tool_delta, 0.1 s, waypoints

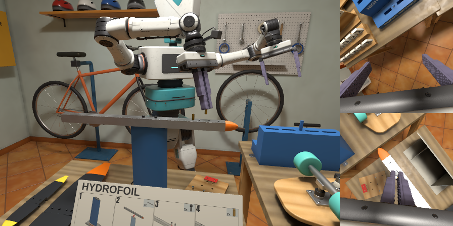R 116 154 633, 20 94 -27, -81 0 -59, 7. L 543 108 1002, 22 94 -27, -81 33 48, 128. Base. Camera 588, 0 27 96, 100 -1 0

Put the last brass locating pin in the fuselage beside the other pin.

R509501517500500500493 L500500500499500501500 B500500500
